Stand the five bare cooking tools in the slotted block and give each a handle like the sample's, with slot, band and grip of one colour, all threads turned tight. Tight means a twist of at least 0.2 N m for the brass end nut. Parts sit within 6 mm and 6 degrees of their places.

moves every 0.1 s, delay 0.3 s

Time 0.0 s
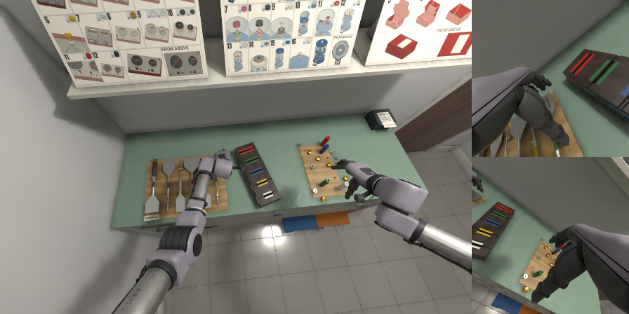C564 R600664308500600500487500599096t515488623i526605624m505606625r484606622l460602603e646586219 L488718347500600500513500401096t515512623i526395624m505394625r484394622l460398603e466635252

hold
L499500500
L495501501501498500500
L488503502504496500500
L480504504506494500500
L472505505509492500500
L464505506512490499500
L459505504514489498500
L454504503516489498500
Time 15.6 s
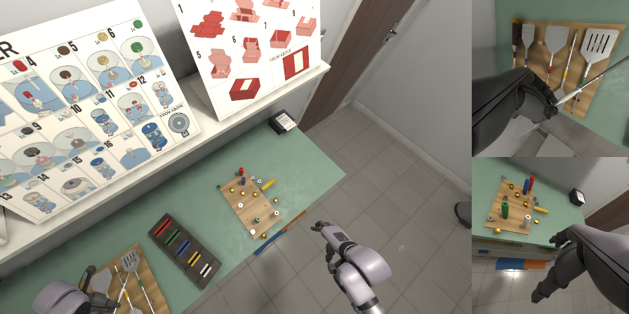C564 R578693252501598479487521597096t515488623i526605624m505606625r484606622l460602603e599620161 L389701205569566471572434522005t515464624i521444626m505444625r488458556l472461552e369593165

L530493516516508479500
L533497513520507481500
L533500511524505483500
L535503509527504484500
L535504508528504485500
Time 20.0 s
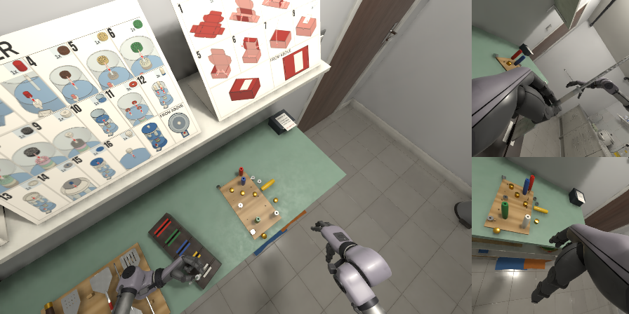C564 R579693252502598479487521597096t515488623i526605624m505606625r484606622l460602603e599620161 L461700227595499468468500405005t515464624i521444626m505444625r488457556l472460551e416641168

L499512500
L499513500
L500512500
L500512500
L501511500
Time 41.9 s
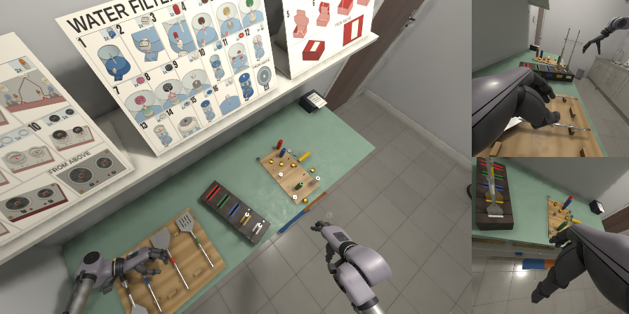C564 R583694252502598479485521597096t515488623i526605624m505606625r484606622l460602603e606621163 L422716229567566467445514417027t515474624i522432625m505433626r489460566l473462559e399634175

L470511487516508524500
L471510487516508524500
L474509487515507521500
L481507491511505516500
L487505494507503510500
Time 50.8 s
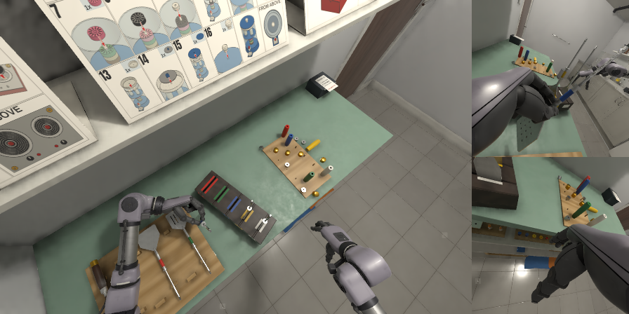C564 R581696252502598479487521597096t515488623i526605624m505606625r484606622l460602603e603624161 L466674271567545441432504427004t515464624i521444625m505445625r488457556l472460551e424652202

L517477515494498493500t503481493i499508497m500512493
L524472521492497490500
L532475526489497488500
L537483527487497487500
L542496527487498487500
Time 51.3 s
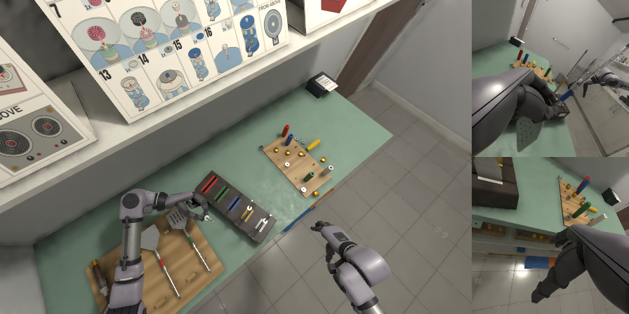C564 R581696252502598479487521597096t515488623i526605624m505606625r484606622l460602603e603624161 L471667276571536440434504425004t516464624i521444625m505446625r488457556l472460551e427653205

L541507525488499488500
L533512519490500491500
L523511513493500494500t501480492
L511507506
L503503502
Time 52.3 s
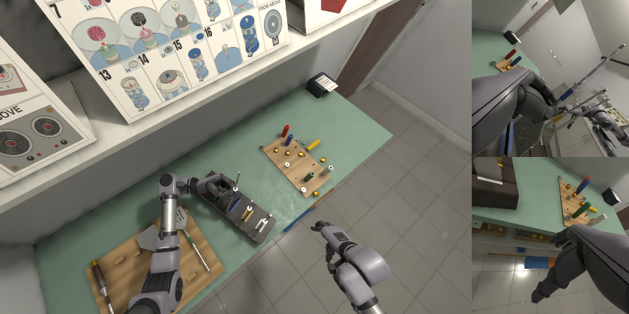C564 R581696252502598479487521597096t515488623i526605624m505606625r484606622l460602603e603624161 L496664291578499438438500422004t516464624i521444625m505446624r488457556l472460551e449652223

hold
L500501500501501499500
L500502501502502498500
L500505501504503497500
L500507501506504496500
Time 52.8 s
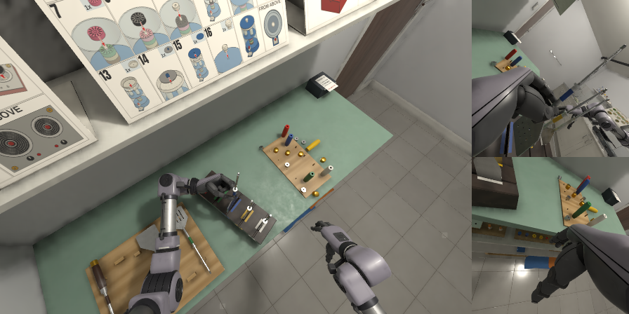C564 R581696252502598479487521597096t515488623i526605624m505606625r484606622l460602603e603624161 L496664291578500438438500422004t516464624i521444625m505446624r488457556l472460551e449652222

L501508501507504495500
L501508502506504495500
L501508501504503496500
L500509500
L500509499501501500500
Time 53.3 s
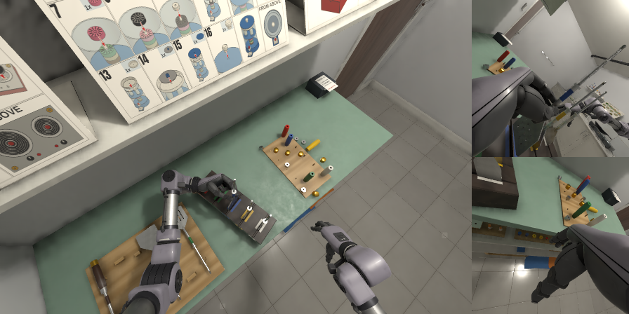C564 R581696252502598479487521597096t515488623i526605624m505606625r484606622l460602603e602624161 L496667292574500433433512426004t516464624i521444625m505446624r488457556l472460551e448650228

L500509499
L500510501
L500511501
L500512500
L500513500
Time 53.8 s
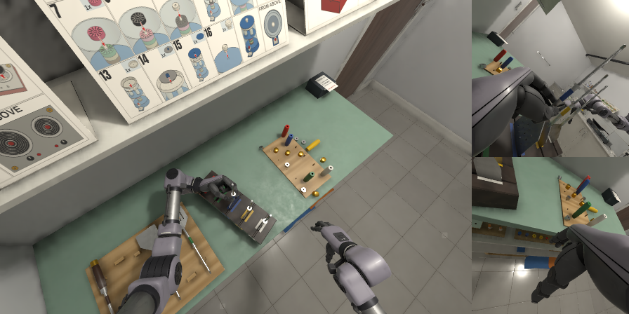C564 R581696252502598479487521597096t515488623i526605624m505606625r484606622l460602603e602624161 L496672291572500431432515429004t516464624i521444625m505446624r488457556l472460551e448649232

L500512500
L500510500
L500508500
L500505500
hold
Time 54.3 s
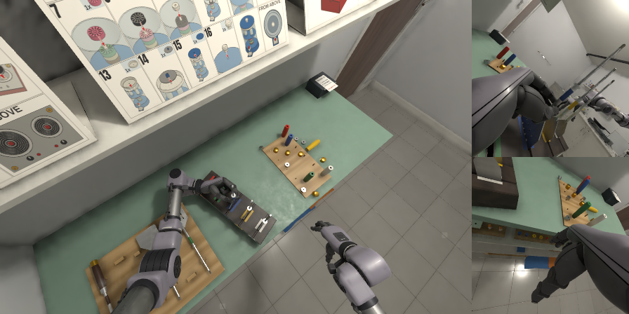C564 R581696252502598479487521597096t515488623i526605624m505606625r484606622l460602603e602624161 L496678292572500431432515429004t516464624i521444625m505446624r488457556l472460551e447647236

L500501500
hold
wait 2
Lt500490497i500504499m500505498
Lt500501500i500501500m500501500
Li500499500m500499500
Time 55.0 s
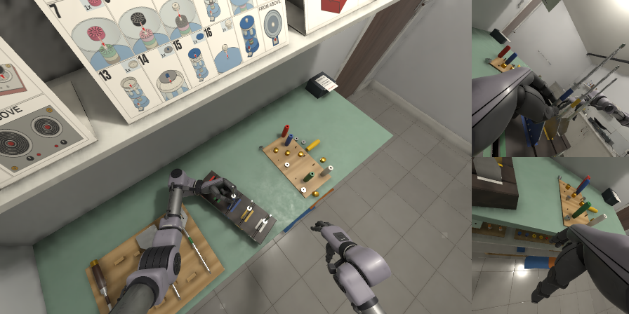C564 R581696252502598479487521597096t515488623i526605624m505606625r484606622l460602603e603624161 L496680292572500431432515429004t516464624i521444625m505446624r488457556l472460551e447646238

hold
Lt500500499i500499500m500499500
Lt500501500i500499500m500499500
Lt500505500i501495500m500495500
Lt499508500i501491500m500489500r500502505l500501504
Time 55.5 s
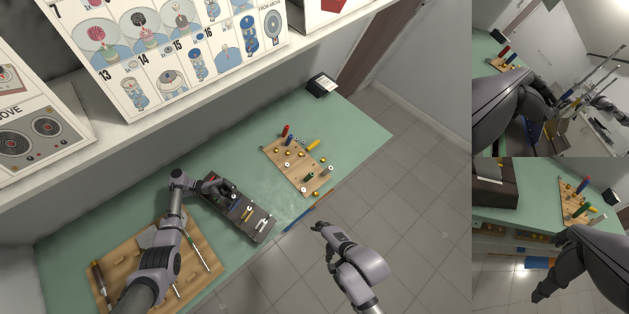C564 R581696252502598479487521597096t515488623i526605624m505606625r484606622l460602603e603624161 L496680292572500431432515429008t516466625i521442625m505445624r488457556l472460551e447646238

Lt499506500r500501505l501503505
Lr500501505l501502506
Lm500497501r500501506l500501505
hold
Lr500501504l500500502
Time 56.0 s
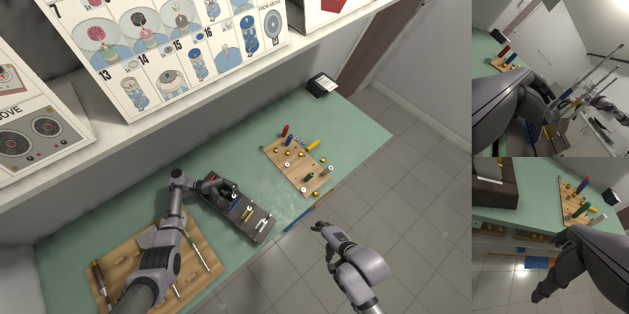C564 R581696252502598479487521597096t515488623i526605624m505606625r484606622l460602603e603624161 L496680292572500431432515429024t515473624i522434625m505434625r488459560l473462555e447646238

Ll500500501
Ll500500501
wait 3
L496496503
L491491506501500500500
L482489507505499503500
L472491505509498507500
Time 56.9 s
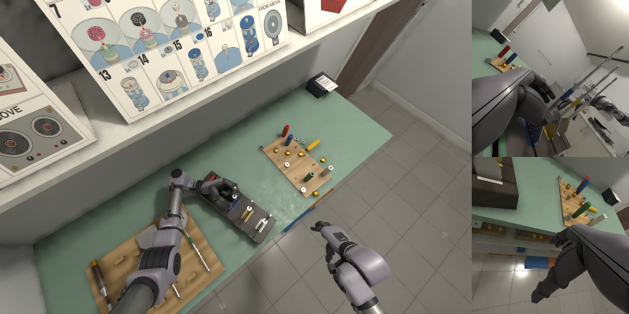C564 R581696252502598479487521597096t515488623i526605624m505606625r484606622l460602603e603624161 L496680292572500431432515429026t515474624i522433625m505432626r489460566l473462559e447646238

L462499499516496512500
L455506493522495516500
L452510488525494518500
L454510486524495518500
L457510482524495518500
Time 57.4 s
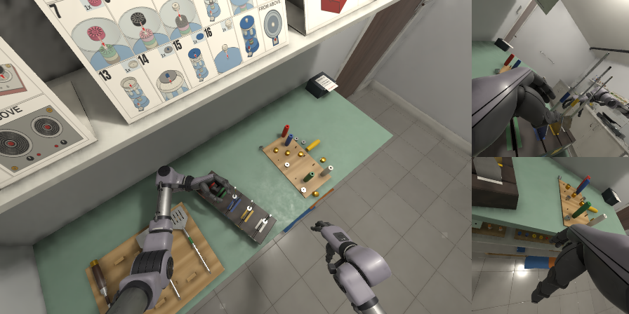C564 R582696252502598479487521597096t515488623i526605624m505606625r484606622l460602603e603624161 L485677294574516434432518429026t515474624i522433625m505432626r489460566l473462560e440648234

L461511477525495518500
L465513470525495518500
L469513464525494518500
L473513459525494519500
L477513456524495518500
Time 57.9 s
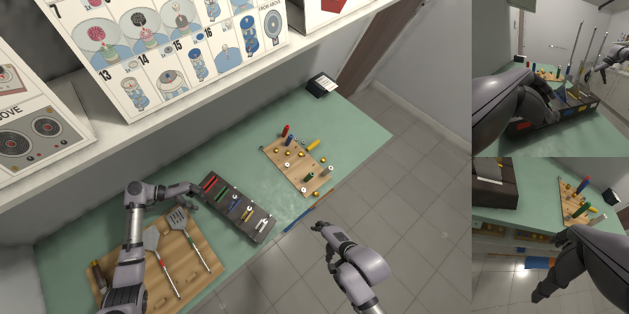C564 R581696252501598479487521597096t515488623i526605624m505606625r484606622l460602603e603624161 L461685287565565461432528433026t515474624i522433625m505432626r489460566l473462560e425652212

L480513455524495517500
L482512459522496516500
L487509469516497512500
L492506481510498507500
L496503492505498504500
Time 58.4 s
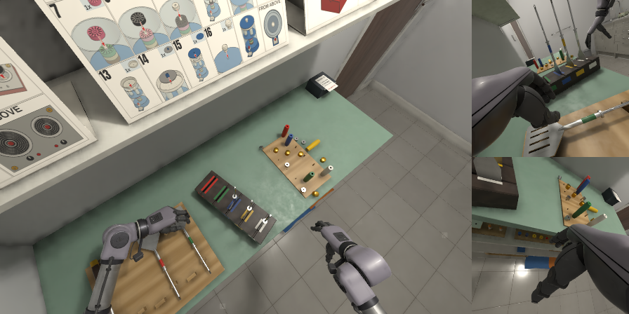C564 R581696252501598479487521597096t515488623i526605624m505606625r484606622l460602603e603623162 L446692267540592503428533440026t515474624i522433625m505432626r489460566l473462560e409643174

hold
L500500500500500500500
L500500500
hold
hold
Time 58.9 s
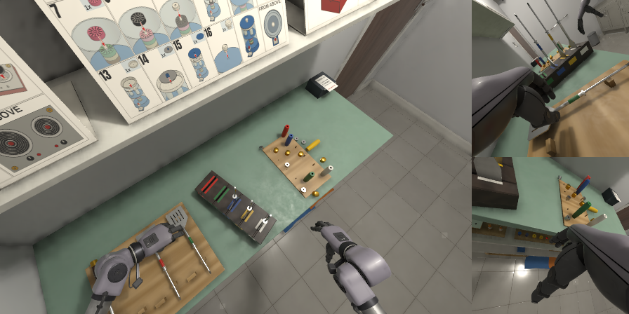C564 R581696252502598479487521597096t515488623i526605624m505606625r484606622l460602603e603624161 L441695259527594521425534443026t515474624i522433625m505432626r489460566l473462560e405634160

hold
hold
L503504502t500498500i500501500m500501500
L507509504t501493498i500503499m500504498r500500499l500500499
L511513506t500498500i500501500m500502500r500500501l500501500
L512516507t500495499i500502499m500502499r500499500l500500499
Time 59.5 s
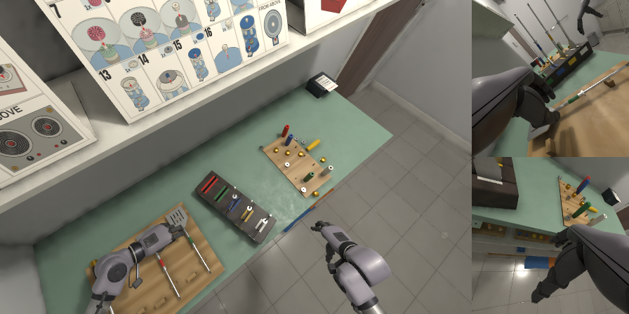C564 R581696252502598479487521597096t515488623i526605624m505606625r484606622l460602603e603624161 L441695258527594521425534443026t515474624i522433625m505432626r489460566l473462560e405634160

L510516506500501499500t500490498i500505499m500504499r500499498l500500498
L506514504t500501500i500500501m500501500r500500499l500500501
L503510502500500500500t500501501i500502501m500503501r500501501l500500501
L502507502t500502502i500502501m500502501
Li499505500m500504501r500500501
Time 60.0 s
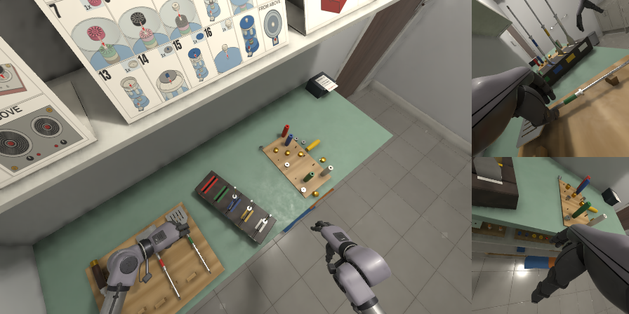C564 R582696252502598479487521597096t515488623i526605624m505606625r484606622l460602603e602624161 L446702261528594521425535443016t515467623i522436624m505436624r489459566l473462558e416641163

Lt500496500i499506500m500505500
Lt500495500i499506500m500505500
Lt500495500i499506500m500506500
Lt500499499i500502499m500501499
Lt501491497i500505498m500504498r500500499l500500499
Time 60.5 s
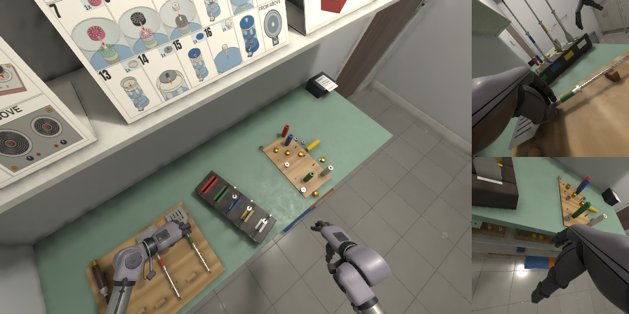C564 R581696252502598479487521597096t515488623i526605624m505606625r484606622l460602603e602624161 L447705262528594521425535443011t515466625i522441626m505441626r489460566l473463559e420643164

Lt502483493i499508496m500507495r500500497l500500497
Lt502477491i499511496m500510495
Lt502479492r500500497
Li499511496r500500497l500500498
L500499500l500500498
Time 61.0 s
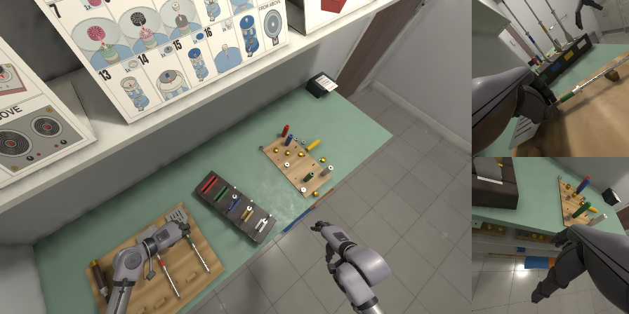C564 R581696252502598479487521597096t515488623i526605624m505606625r484606622l460602603e603624161 L447705262528594521425534443006t515464624i521444625m505443625r489460565l473462558e420643164

L500494500r500500497l500500498
L500488500r500500497l500500498
L501478502499500499500
L503468505496499497500t503479492r500499497l500499498
L508460512491498491500
